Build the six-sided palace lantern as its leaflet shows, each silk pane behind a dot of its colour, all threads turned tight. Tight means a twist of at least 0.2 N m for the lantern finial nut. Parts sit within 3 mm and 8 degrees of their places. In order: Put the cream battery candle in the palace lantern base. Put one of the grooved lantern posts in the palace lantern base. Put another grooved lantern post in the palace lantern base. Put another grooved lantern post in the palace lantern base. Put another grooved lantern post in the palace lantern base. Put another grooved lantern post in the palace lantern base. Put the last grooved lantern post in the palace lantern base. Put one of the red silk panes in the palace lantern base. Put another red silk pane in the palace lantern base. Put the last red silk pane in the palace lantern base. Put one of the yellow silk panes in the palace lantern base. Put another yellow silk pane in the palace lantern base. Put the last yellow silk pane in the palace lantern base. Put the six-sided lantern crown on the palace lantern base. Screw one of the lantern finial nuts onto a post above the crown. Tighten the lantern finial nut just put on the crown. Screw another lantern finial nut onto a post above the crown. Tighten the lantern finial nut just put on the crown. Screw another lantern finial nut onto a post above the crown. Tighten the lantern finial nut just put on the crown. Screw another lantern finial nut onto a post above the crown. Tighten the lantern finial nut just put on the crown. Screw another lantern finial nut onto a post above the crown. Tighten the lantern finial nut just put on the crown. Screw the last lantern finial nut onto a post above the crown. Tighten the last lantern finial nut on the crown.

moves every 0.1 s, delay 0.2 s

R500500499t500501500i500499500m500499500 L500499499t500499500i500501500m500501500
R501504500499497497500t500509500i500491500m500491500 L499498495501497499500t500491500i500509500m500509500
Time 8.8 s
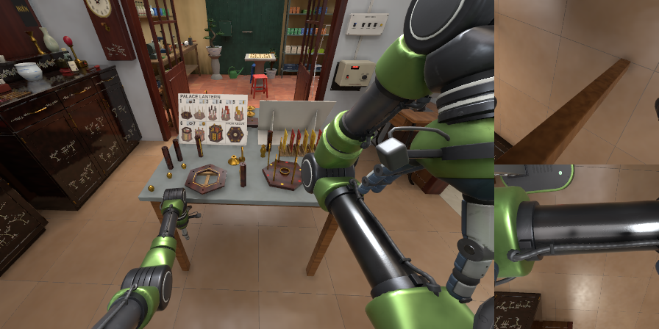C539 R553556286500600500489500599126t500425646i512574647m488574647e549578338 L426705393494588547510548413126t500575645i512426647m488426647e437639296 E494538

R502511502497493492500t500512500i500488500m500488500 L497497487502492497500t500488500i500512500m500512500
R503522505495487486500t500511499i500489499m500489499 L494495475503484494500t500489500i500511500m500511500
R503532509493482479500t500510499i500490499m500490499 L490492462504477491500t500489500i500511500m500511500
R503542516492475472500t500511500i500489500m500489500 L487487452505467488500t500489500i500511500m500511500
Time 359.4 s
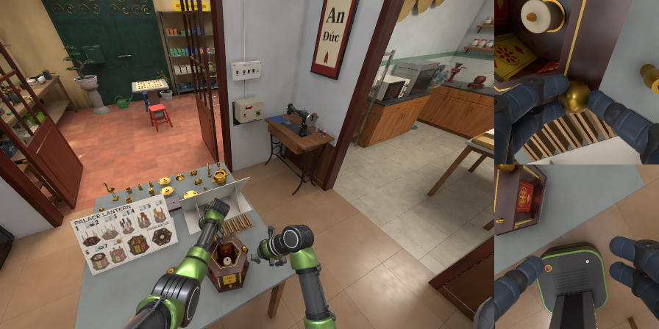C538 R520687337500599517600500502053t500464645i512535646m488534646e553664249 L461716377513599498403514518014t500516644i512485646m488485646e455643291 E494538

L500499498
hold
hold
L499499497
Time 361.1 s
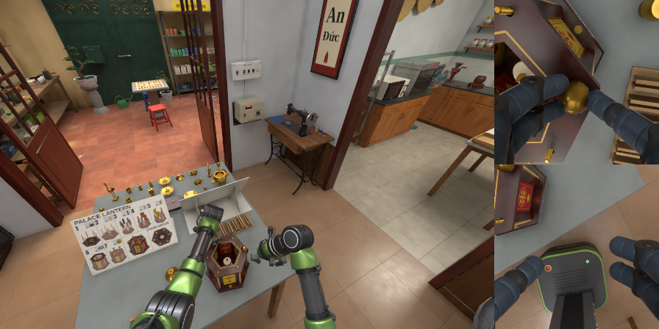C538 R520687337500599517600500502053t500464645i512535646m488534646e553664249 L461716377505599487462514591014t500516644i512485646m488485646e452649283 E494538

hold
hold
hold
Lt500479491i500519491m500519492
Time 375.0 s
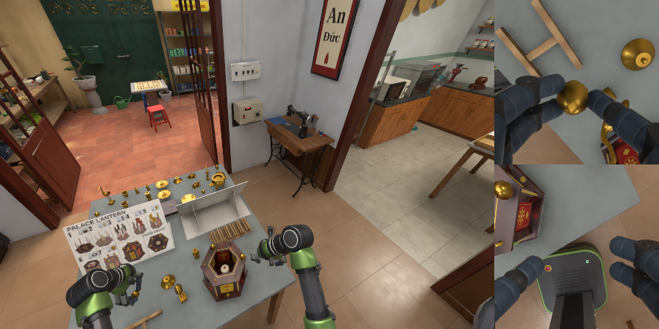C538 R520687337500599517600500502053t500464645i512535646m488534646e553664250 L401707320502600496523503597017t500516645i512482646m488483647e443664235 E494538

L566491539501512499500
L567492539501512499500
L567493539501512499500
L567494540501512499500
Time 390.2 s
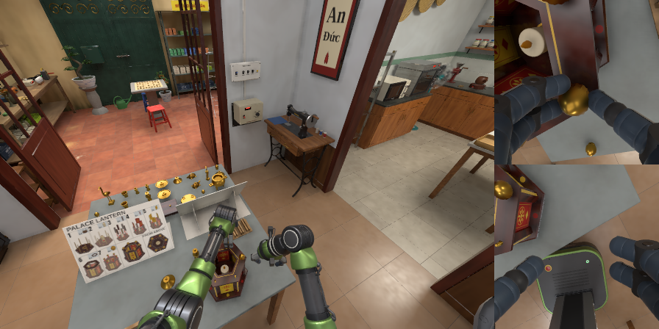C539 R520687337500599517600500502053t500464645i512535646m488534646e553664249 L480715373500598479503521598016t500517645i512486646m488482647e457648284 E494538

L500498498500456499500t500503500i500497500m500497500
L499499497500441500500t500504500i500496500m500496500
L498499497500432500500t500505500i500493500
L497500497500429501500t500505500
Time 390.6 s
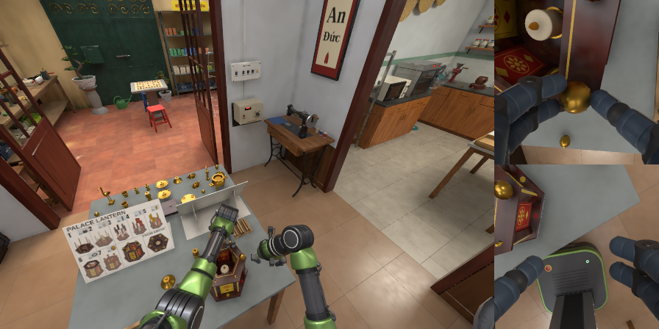C539 R520687337500599517600500502053t500464645i512535646m488534646e553664249 L480715373507598481468521592022t500520645i512483647m488479647e458648284 E494538

L497499497500428500500t500502500
L498499497500428500500
L499499496500428500500
L500499497499428501500
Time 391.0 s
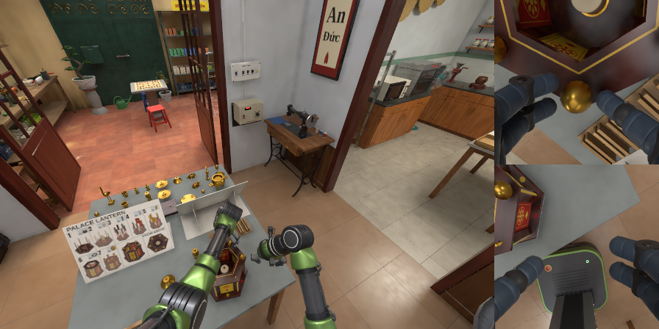C539 R520687337500599517600500502053t500464645i512535646m488534646e553664249 L479715372521598495406521527031t500525645i512477647m488476647e460645287 E494538

L500499497499428500500
L500499497499428500500
L501499497499428500500
L501499497499428500500
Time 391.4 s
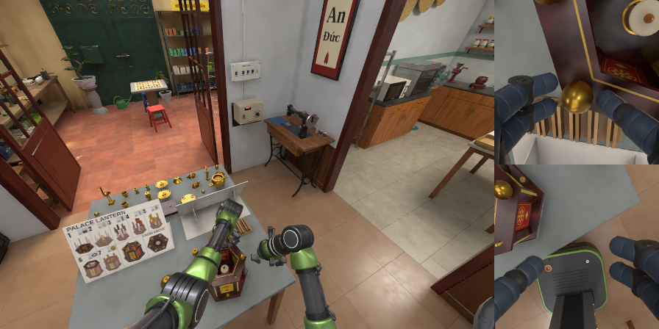C539 R520687337500599517600500502053t500464645i512535646m488534646e553664249 L480715371518598513419522445031t500525645i512476647m488476647e461641292 E494538

L501499497499428500500
L501499498500428500500
L502498499500429499500
L502499499500428499500
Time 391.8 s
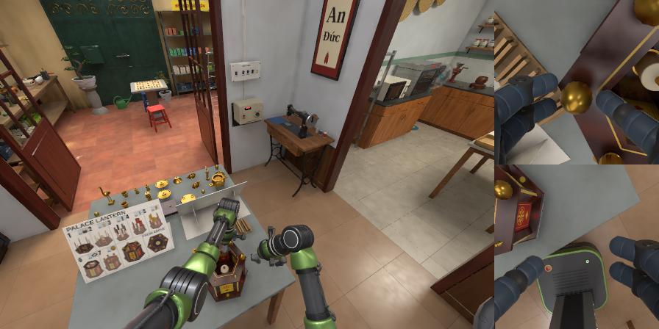C539 R520687337500599517600500502053t500464645i512535646m488534646e553664249 L480715371504598521480521404031t500525645i512476647m488476647e460639294 E494538

L501499500500428499500
L500499500499428499500
L500499500500428499500
L500499501500428499500
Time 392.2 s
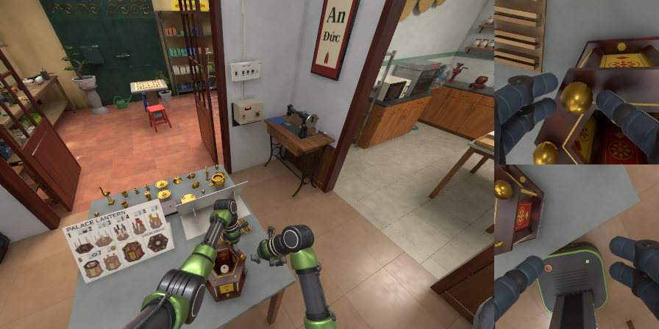C539 R520687337500599517600500502053t500464645i512535646m488534646e553664249 L481715372486598517560522423031t500525645i512476647m488476647e458641293 E494538

L500500500500428499500
L500499501501428499500
L499499500501428499500
L499499501501428500500
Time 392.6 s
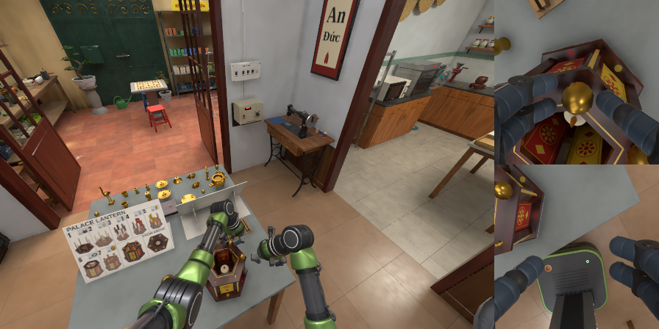C539 R520687337500599517600500502053t500464645i512535646m488534646e553664249 L480715372478598498597522507031t500525645i512476647m488476647e456645288 E494538

L498499500501428500500
L499499501501433499500
L500499500501453499500
L500499500501476499500
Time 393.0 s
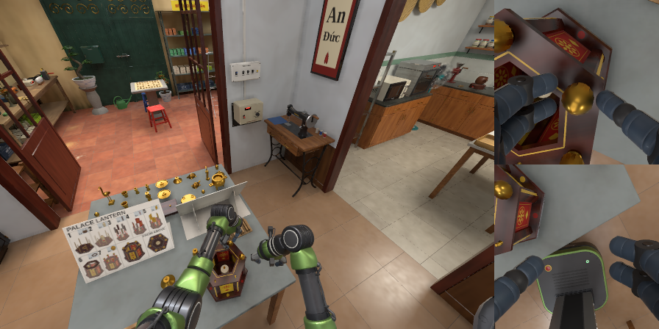C539 R520687337500599517600500502053t500464645i512535646m488534646e553664249 L480715373487598483558522578031t500525645i512476647m488476647e457648284 E494538

hold
hold
hold
L500500498500502501500t500496500i500505500m500505499
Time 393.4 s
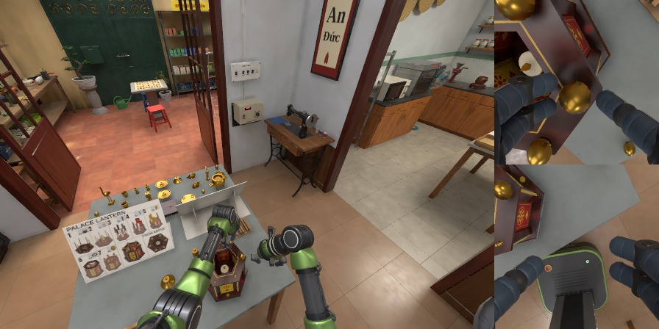C539 R520687337500599517600500502053t500464645i512535646m488534646e553664249 L480715373492598481541520589031t500525645i512476647m488476647e457648284 E494538

L500500498500504501500m500506499
L500500498500509501500t500496500i500505500m500506500
L501499498500515500500t500496500i500506500m500505500
L501499498500526500500t500496500i500505500m500505500
L501499498500537500500t500501500i500506500m500501500
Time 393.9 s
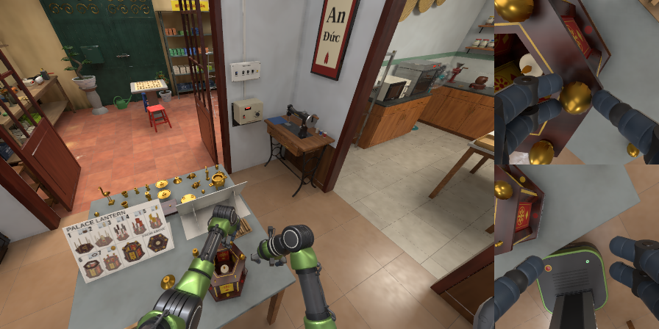C539 R520687337500599517600500502053t500464645i512535646m488534646e553664249 L480715373490598482545521587023t500521645i512481647m488481646e457648284 E494538

L501499498499551500500t500497499i500503499m500503499
L501499497499561500500t500491497i500506498m500506498
L501499497499567500500t500486495i500509496m500510497
L501499497500569499500t500485494m500509496
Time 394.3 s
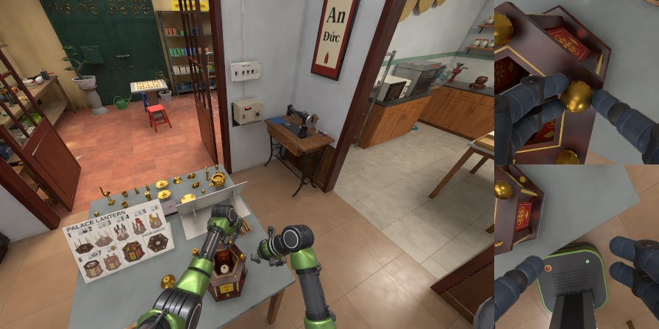C538 R520687337500599517600500502053t500464645i512535646m488534646e553664249 L480715372483598487575522562019t500520646i512485647m488483647e457647285 E494538

L500499496500570499500i500510496m500510497
L500499496500570499500m500510496
L499499496499570500500
L499499496499569500500
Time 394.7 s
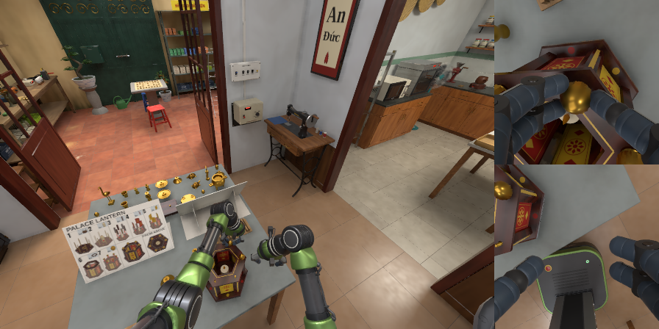C539 R520687337500599517600500502053t500464645i512535646m488534646e553664249 L480715372478598503597522487016t500518645i512485647m488485646e457645288 E494538

L498499497499569500500
L498499497499569500500
L497498497499570500500
L497499498499570501500
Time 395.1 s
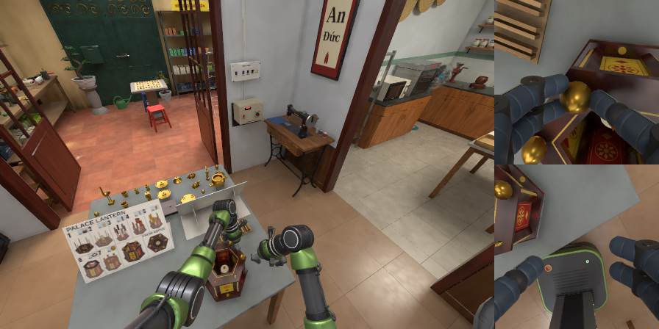C539 R520687337500599517600500502053t500464645i512535646m488534646e553664249 L480715371490598519546522414016t500518644i512485647m488485646e458641293 E494538

L497499498499570501500
L497499499500570501500
L497498499500570500500
L497499500500570500500
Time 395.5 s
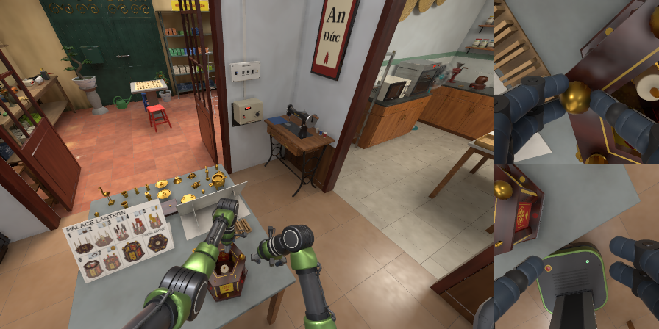C539 R520687337500599517600500502053t500464645i512535646m488534646e553664249 L480715371505598521476521405016t500518644i512485647m488485646e460639294 E494538

L497499500500569501500
L498499500500569501500
L498498501500570501500
L499499501500570501500
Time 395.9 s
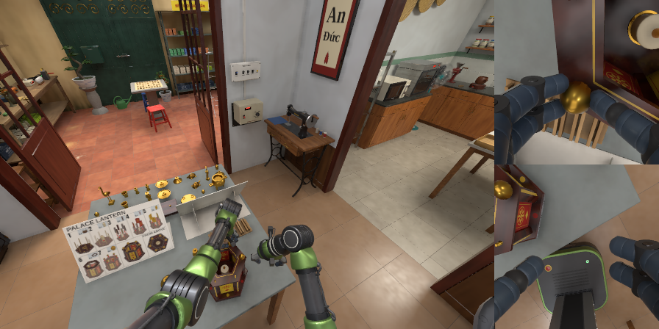C539 R520687337500599517600500502053t500464645i512535646m488534646e553664249 L480715372520598508409521464016t500518644i512485647m488484646e461642291 E494538

L499499501500570501500
L500499501501570500500
L500499501501570500500t500487496i500511496
L500499500501569500500
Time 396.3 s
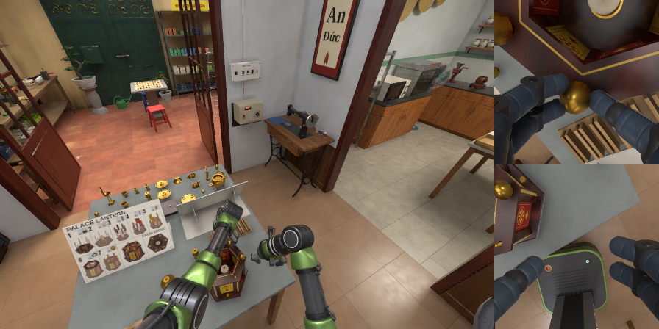C539 R520687337500599517600500502053t500464645i512535646m488534646e553664249 L479715372519598492408521534016t500518644i512485647m488484646e460644288 E494538

L501499500501569500500
L501499500501566500500
L500499500501546500500
L500498499501524500500
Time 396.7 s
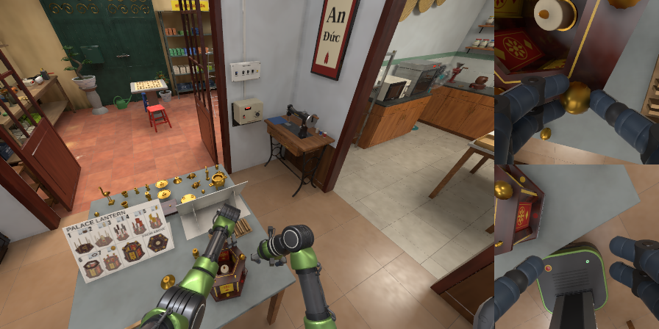C539 R520687337500599517600500502053t500464645i512535646m488534646e553664249 L480715372505598479474521594016t500518645i512485647m488484646e458648284 E494538

L499498499
hold
Lt500492497i500507497m500508497
Lt500493498i500506498m500506498
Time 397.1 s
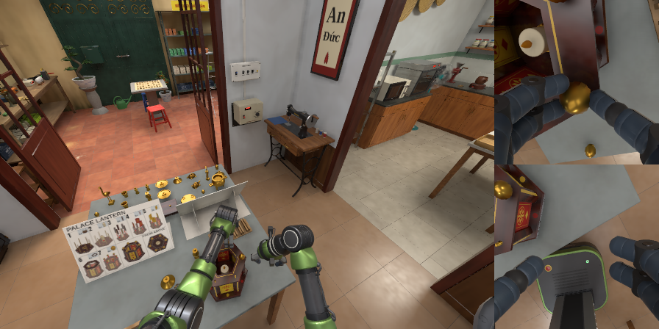C539 R520687337500599517600500502053t500464645i512535646m488534646e553664249 L480715373498598480504520598016t500518645i512485647m488484646e458648283 E494538

L499498499499498499500t500498499i500502499m500502499
L499498499499494498500t500501500i500499500m500499500
L499498499499485498500t500502500i500498500m500498500
L499498499499473499500t500503500i500497500m500497500
L498499498499456500500t500504500i500496500m500497500
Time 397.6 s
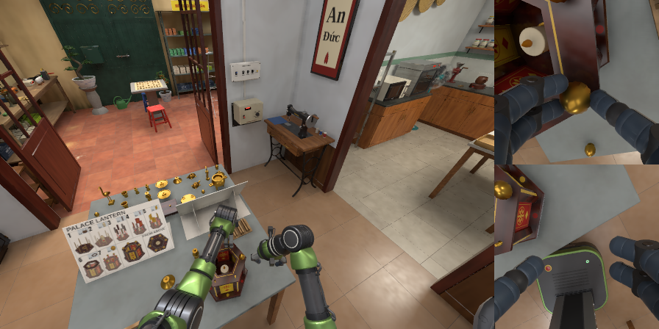C539 R520687337500599517600500502053t500464645i512535646m488534646e553664249 L480715373499598479502521598018t500519645i512484647m488483647e457648284 E494538

L498499498499442501500t500504500i500494500m500496500
L498500497500433501500t500502500
L498499497500429501500t500501500
L498499497500428501500
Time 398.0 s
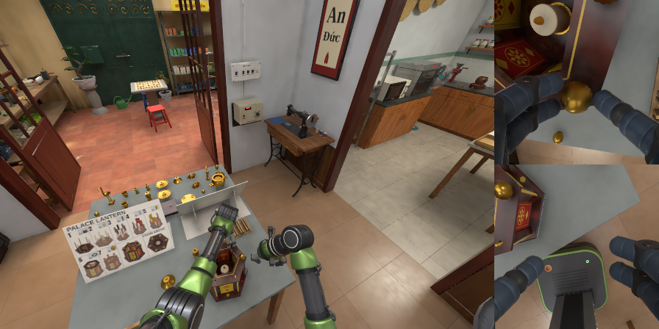C539 R520687337500599517600500502053t500464645i512535646m488534646e553664249 L479715372512597481450522584028t500524645i512479647m488478647e459647285 E494538

L498499497499428501500
L499499497499428501500
L500499497499428501500
L500499497499428501500
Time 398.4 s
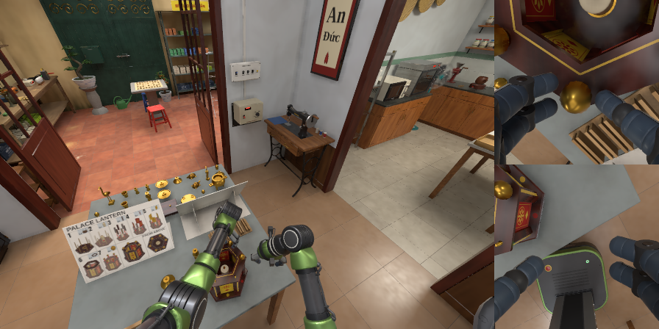C539 R520687337500599517600500502053t500464645i512535646m488534646e553664249 L479715372521598494406522526030t500524645i512477647m488477647e460645288 E494538

L500499497499428501500
L500499497499428500500
L501499497499428500500
L501499497499428500500
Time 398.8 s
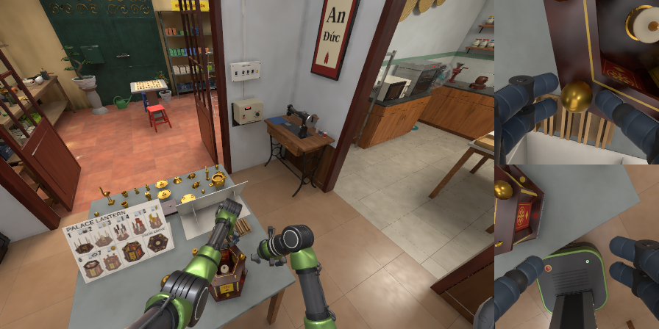C539 R520687337500599517600500502053t500464645i512535646m488534646e553664249 L480715372516598514426521436030t500524645i512477647m488477647e461640293 E494538

L502499498499428500500
L502499499499428500500
L501499499499428500500
L501499500499428499500
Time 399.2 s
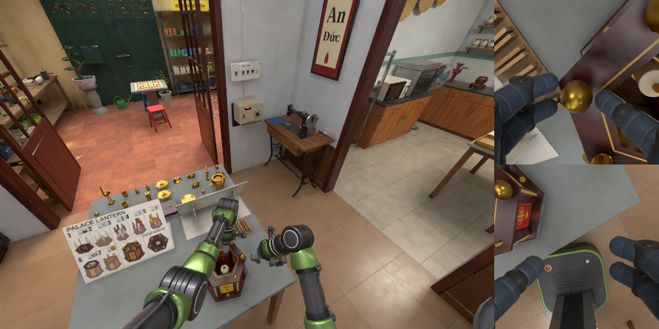C539 R520687337500599517600500502053t500464645i512535646m488534646e553664249 L480715371502598521490521403030t500524645i512477647m488477647e460639294 E494538

L501499500499428499500
L501499500499428499500
L500499500499428500500
L500499501500428499500
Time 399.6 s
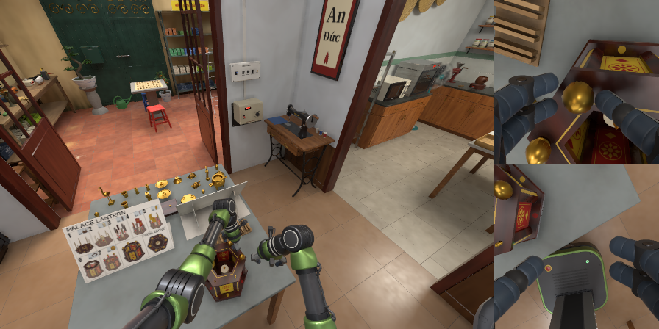C539 R520687337500599517600500502053t500464645i512535646m488534646e553664249 L480715372485598515568521430030t500524645i512477647m488477647e458641293 E494538

L499499501500428499500
L499499501501428499500
L498500500501429499500
L498500500501429499500
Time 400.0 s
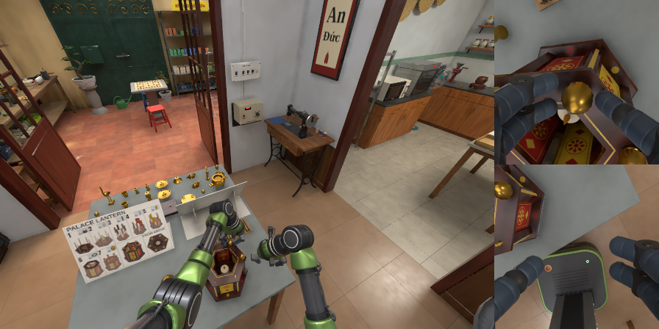C539 R520687337500599517600500502053t500464645i512535646m488534646e553664249 L480715372480598495596520517030t500524645i512477647m488477647e456646287 E494538

L498500500501433499500
L499499500502452499500
hold
L501499499501492500500
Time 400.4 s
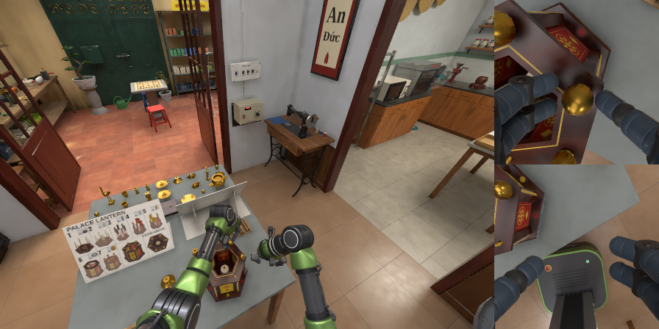C539 R520687337500599517600500502053t500464645i512535646m488534646e553664249 L480715373489598483559520578030t500524645i512477647m488477647e456648284 E494538

hold
hold
L500499498500502501500t500496501i500505500m500505500
L500499498500505501500i500506500
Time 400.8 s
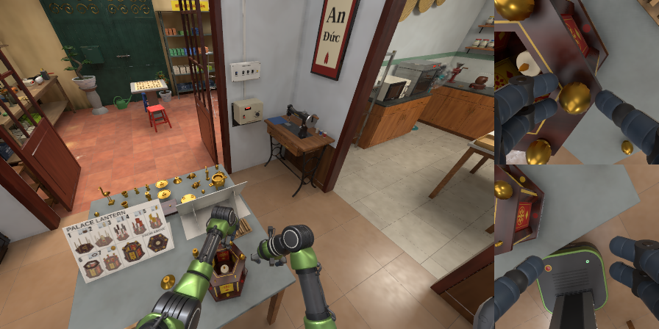C539 R520687337500599517600500502053t500464645i512535646m488534646e553664249 L480715373493598483540518590030t500524645i512477647m488477647e456649283 E494538

L500499498500509501500t500495500i500506500m500506500
L500499498500515500500t500494500i500506500m500506500
L501499498500526500500t500498500i500506500m500506500
L501499498500537500500i500506499m500501499
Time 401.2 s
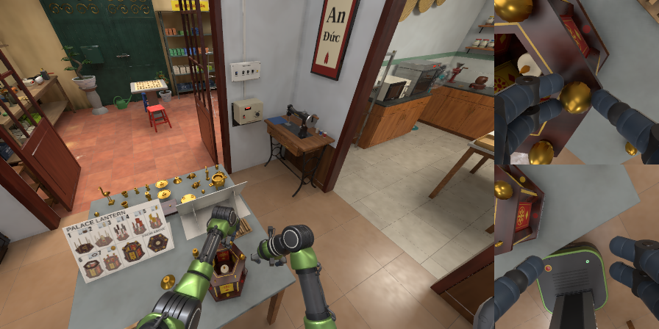C539 R520687337500599517600500502053t500464645i512535646m488534646e553664249 L480715373491598483546519586021t500520646i512483647m488482647e456649283 E494538

L501500498500551500500t500494498i500503499m500503499
L501500497500561499500t500488495i500506497m500507497
L501500497500568499500t500483493i500510496m500511496
L501499496500570499500i500510496m500511496
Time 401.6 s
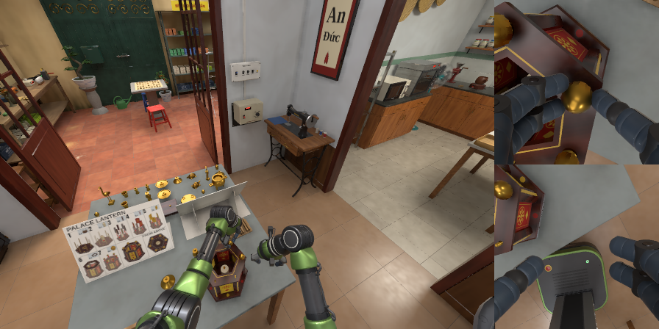C539 R520687337500599517600500502053t500464645i512535646m488534646e553664249 L480715372484598489581520555018t500520646i512485647m488484647e456647285 E494538

L500499496499570499500i500510496m500511496
L499499496499570499500m500512496
L499499496499570500500
L498499496500570500500
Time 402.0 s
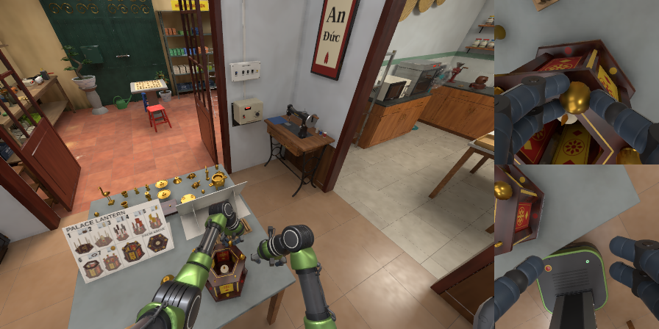C539 R520687337500599517600500502053t500464645i512535646m488534646e553664249 L480715372481598503597519487016t500518645i512486647m488484647e456645288 E494538

L498499496499570500500
L497498497499570500500
L497499497499570500500
L497499498499570500500
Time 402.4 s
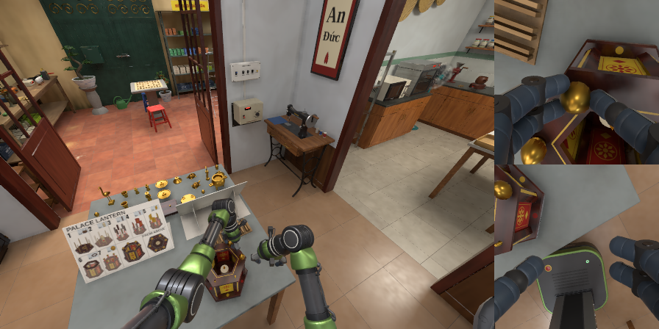C539 R520687337500599517600500502053t500464645i512535646m488534646e553664249 L480715372491598517546519413016t500518645i512486647m488484647e458639295 E494538

L496499498500570500500
L496499499500571500500
L497499499500571501500
L497499500500571501500
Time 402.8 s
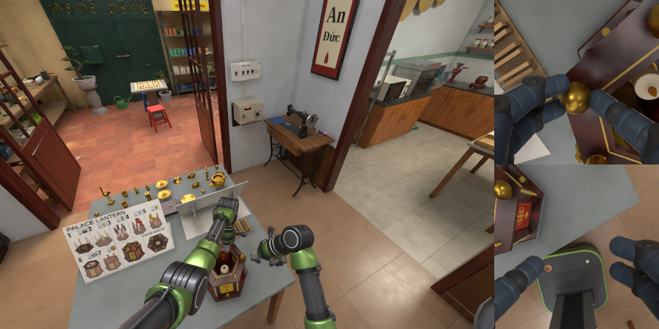C539 R520687337500599517600500502053t500464645i512535646m488534646e553664249 L480715371505598518475519405016t500518645i512486647m488484647e460637296 E494538

L497499500500570501500
L497499501500570500500
L498499501500570501500
L498499501501570501500
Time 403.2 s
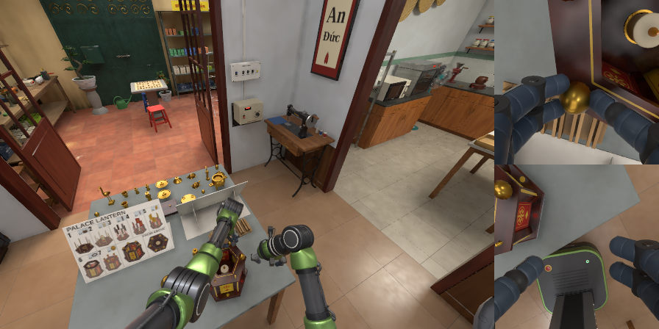C538 R520687337500599517600500502053t500464645i512535646m488534646e553664249 L479715372518598506408519466016t500518645i512486647m488484647e462641292 E494538

L499499501501570500500
L500499501501570500500
L500499501500570500500
L501499500501570500500
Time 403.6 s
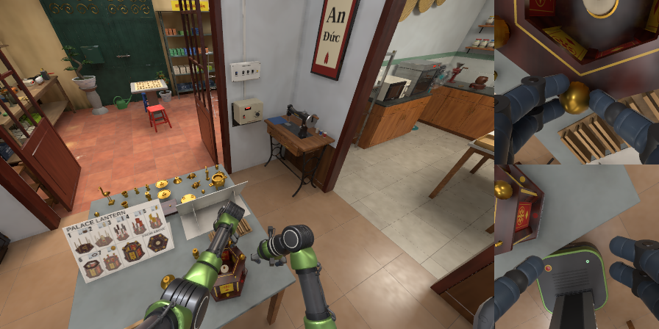C539 R520687337500599517600500502053t500464645i512535646m488534646e553664249 L479716372516598490413519546016t500517645i512486647m488484647e460646286 E494538

L501499500501570500500
L501499500501567499500
L500498500501547499500
L500498499501524499500
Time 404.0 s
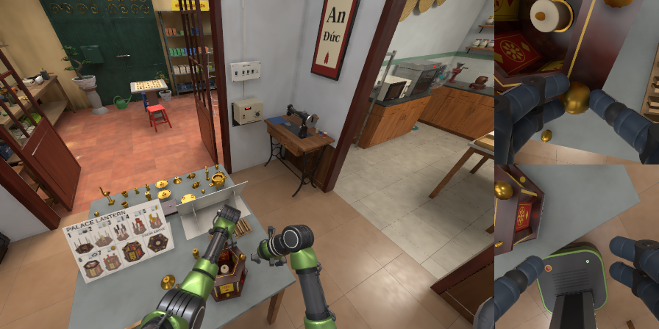C539 R520687337500599517600500502053t500464645i512535646m488534646e553664249 L480716372505598482468519593016t500517645i512486647m488484647e459648283 E494538

hold
hold
hold
hold
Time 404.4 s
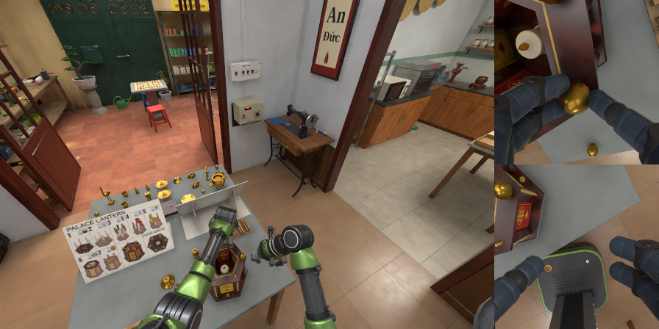C538 R520687337500599517600500502053t500464645i512535646m488534646e553664249 L480715373498598482508518598015t500517645i512486647m488484647e457649282 E494538

Li500511496m500513495
L499499499500499500500t500493498i500506498m500507498
L500498498500497500500t500499500i500500501m500500501
L500498498500490500500t500501500i500498500m500498500
L500499498499480500500t500503500i500497500m500498500
L499499498499465500500t500503499i500496499m500497499
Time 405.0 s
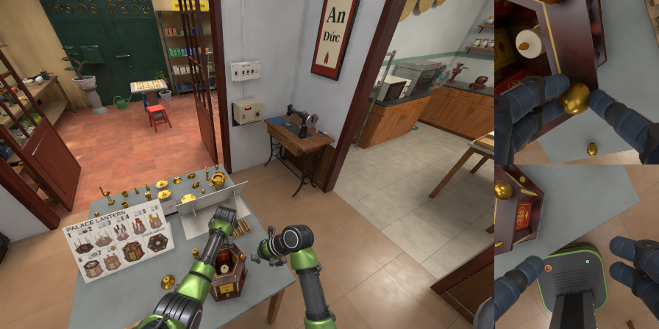C539 R520687337500599517600500502053t500464645i512535646m488534646e553664249 L480715373499598482506518598018t500518646i512485647m488482648e457649282 E494538

L498499498500449500500t500505499i500493499m500494499
L497499498500436501500t500506500
L497499498500430501500t500503500i500496500m500497500
L498499498500428501500
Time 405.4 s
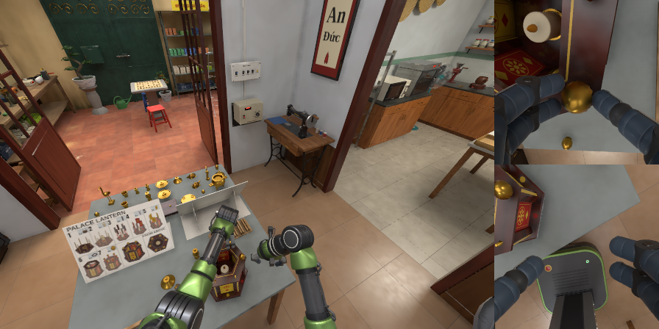C539 R520687337500599517600500502053t500464645i512535646m488534646e553664249 L480715372506598482471519594025t500522645i512481647m488479647e458649283 E494538

L499499497500427501500t500499500
L499499497500427501500
L499499497500428501500
L500499497500428501500
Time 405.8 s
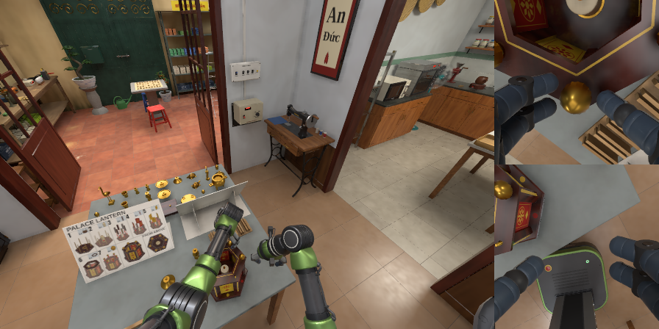C539 R520687337500599517600500502053t500464645i512535646m488534646e553664249 L479715372518598494406519529031t500525645i512477646m488476647e461644288 E494538

L500499497500428501500
L501499496499428500500
L501499497499428500500
L501499498499428500500
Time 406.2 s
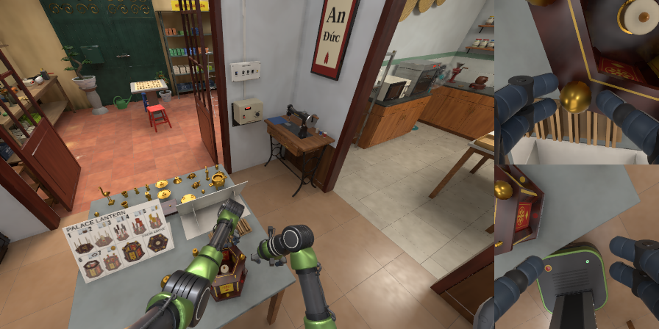C539 R520687337500599517600500502053t500464645i512535646m488534646e553664249 L480715371515598511417519447031t500524645i512477646m488476647e462639294 E494538

L501499498499427500500
L501498499500427500500
L501498499500428500500
L501499500499428499500
